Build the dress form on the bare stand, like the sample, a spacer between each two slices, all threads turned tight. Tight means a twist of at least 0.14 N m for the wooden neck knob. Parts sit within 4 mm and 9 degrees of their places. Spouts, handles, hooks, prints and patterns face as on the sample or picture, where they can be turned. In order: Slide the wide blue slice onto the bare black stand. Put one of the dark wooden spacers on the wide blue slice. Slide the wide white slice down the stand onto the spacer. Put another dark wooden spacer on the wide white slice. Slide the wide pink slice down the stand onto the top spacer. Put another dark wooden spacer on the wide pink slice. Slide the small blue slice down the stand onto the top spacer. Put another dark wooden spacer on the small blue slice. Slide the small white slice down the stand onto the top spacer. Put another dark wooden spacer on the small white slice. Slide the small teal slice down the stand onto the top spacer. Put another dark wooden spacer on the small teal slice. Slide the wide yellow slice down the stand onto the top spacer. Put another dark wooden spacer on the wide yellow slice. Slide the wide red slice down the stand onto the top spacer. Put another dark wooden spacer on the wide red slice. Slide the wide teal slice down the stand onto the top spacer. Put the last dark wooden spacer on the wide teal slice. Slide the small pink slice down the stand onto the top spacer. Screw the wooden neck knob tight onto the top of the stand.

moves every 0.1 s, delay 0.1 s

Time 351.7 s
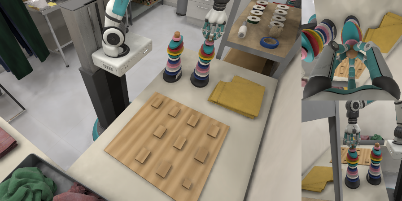C550 R583630476500600500517500401026t500479646i520493646m513517646r488517646l480494646e485538471

R498498500500552500500
R498498500500552500500
R498498500500551500500
R498498500500551500500
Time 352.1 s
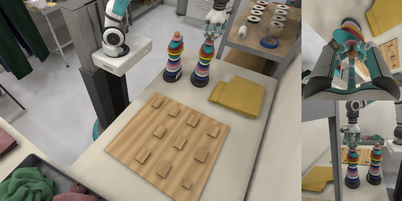C550 R583630476500600500442500419026t500479646i520493646m512517646r488517646l480493646e485538471

R498498500500545500500
R498498500500536499500
R498498500500523499500
R498498500500510500500
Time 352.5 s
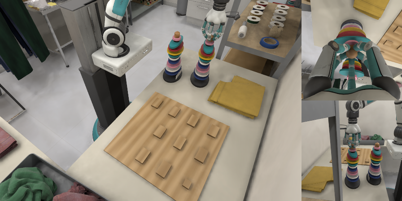C550 R583630476500600500405500467026t500479646i520493646m512517646r487517646l480493646e484538471

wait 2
Rt500507496i490503495m493491494r505491495l510503495
Rt500502499i497501499m498497499r502497499l503501499
Rt500499500i501500500m500501500r500501500l499500500
Rm500501500r500501500
Rt500499500m500501500r499501500
Ri500500499m500501500l499500500
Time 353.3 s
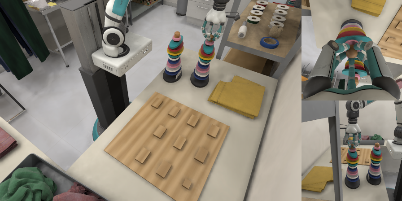C550 R583629476500600500404500472030t500477647i522493646m514518647r487518646l479493647e485538471

Rt500497499i502499499m502502499r498502499l497499499
Ri503499499m502502499
Rt500498500r499502500l498499500
R499499499i501500501l498499501
R499499499500497500500m500501501
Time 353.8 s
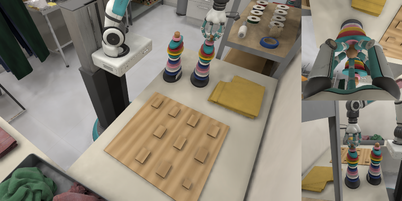C550 R583629476500600500404500472034t500474646i524492645m515520646r485520646l476492646e485538471

R499499499500486500500t500499500i500500501r499501500
R498499500500473500500
R498499500500461500500i501500500r500501500
R498499500500453500500
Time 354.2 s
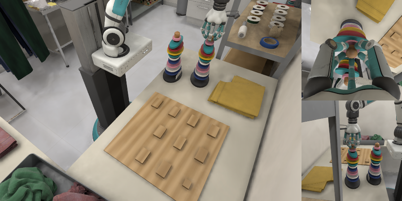C550 R583629476500600500417500445036t500474646i525492646m515521647r484521646l475492647e485538471

R499499500500450500500
R499499500501449500500
R498499499501449500500
R498499499500449500500
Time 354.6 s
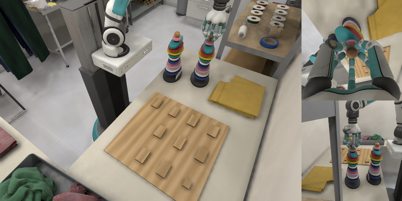C550 R583630476500600500478500402036t500473646i525492646m515521647r485521646l475492647e485538471

R498499500500449500500
R499499500500449500500
R499499499500449500500
R498498500500449500500
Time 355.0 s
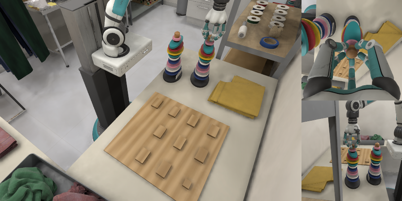C550 R583630476500600500553500415036t500473646i525492646m515521647r485521646l475492647e485538471

R498498500500449500500
R498499500500449500500
R499499499501449500500
R499499499501449500500
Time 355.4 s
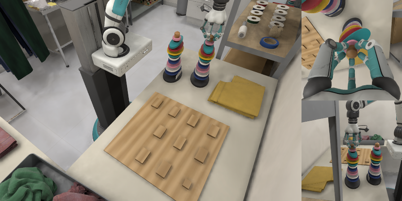C550 R583629476500600500598500478036t500473646i525492646m515521647r485521646l475492647e485538471

R498499500500449500500
R498499500500449500500
R498499500500449500500
R499499499500449500500
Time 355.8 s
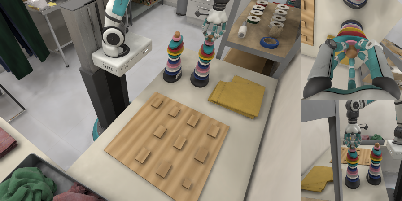C550 R583629476500600500585500553036t500473646i525492646m515521647r485521646l475492647e485538471

R499499500500449500500
R498499500500449500500
R498499500500449499500
R499499500500449499500
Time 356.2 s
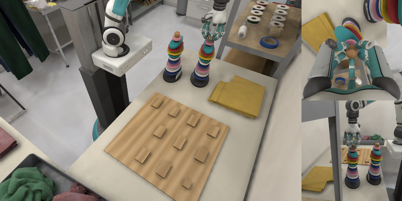C550 R583630476500600500522500597036t500473646i525492646m515521647r485521646l475492647e485538471

R498498500500449500500
R498499499500449500500
R499499499500449500500
R499499500500449500500
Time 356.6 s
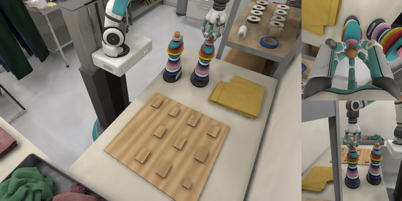C550 R583630476500600500447500585036t500473646i525492646m515521647r485521646l475492647e485538471

R498499500500449500500
R498499500500456500500
R498498500500466500500
R499499500500480500500
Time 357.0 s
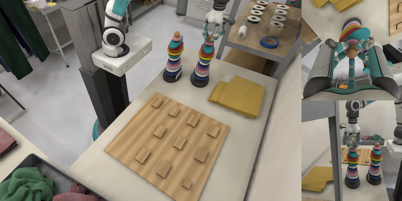C550 R583630476500600500405500530036t500473646i525492646m515521647r485521646l475492647e485538471

R499499499500493499500
hold
R498498500500500500500
R498499500
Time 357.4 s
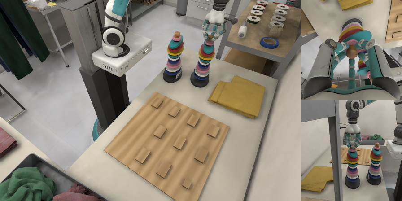C550 R583629476500600500402500519036t500473646i525492646m515521647r485521646l475492647e485538471

Rm499498500l501501500
Rt500504501i496501501m497496500r502497501l504502500
Rm497495500l505502500
Rt500505500i495501500m496495499r502496500l505502500
Rt500506500i494502500m499499500r503495500l505502500
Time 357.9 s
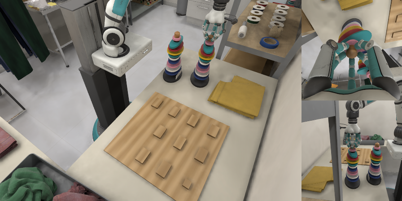C550 R583630476500600500402500519031t500476647i523492647m513518647r486520647l478493647e485538471

Rt500502499i494502499m499499499r503495499l500500499
Rt500502499i497501499m498497499r501498499l504501499
Rt500506496i492502495m494491495r505493495l509503495
Rt500510495i487504492m490487492r508489493l515505493
Rt500512494i484505490m489485490r510487491l517506490
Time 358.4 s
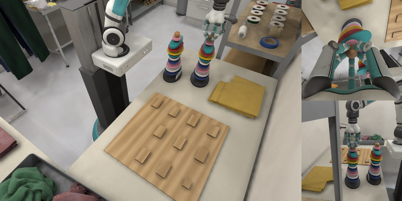C550 R583630476500600500402500519027t500478647i520493647m512517647r487517647l479493647e485538471

R498498500500501500500i485505492m490486491l516505491
R498498500500510500500r509488492
R498498500500522500500
R498498500500535499500
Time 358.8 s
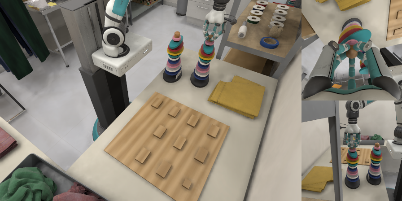C550 R583630476500600500405500530026t500479646i520493647m513517647r488517646l480494647e485538471

R498498500500546499500
R498498499500550500500
R499498499500551500500
R498498500500551500500
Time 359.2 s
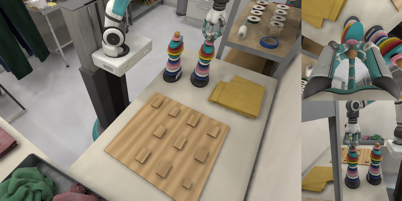C550 R583630476500600500445500584026t500479646i520493647m513517647r488517646l480494647e485538471

R498498500500551500500
R498498500500551500500
R498498500500551500500
R498498500500551499500
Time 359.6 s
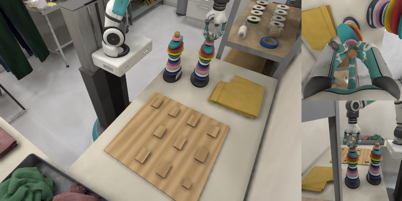C550 R583630476500600500520500598026t500479646i520493647m513516647r488517646l480494647e485538471

R498498499500552499500
R498498500500552500500
R498498500500551500500
R498498500500551500500i485506492m488487492r508487493l516503492
